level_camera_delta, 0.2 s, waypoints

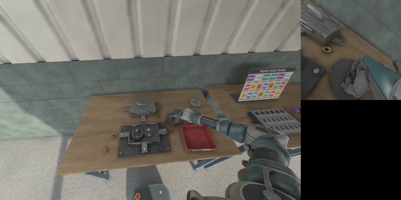R 197 720 458, -9 100 0, -8 0 100, 14, tips 20 26 108, 17 66 109, 7 45 63, -10 43 55, -22 42 50. Base. Head -8 47. Camera 1568, 0 73 68, 100 0 0

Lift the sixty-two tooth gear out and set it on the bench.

R504511502501500499486t500522488i506476483m500500500r500500500l500500500 B500500500
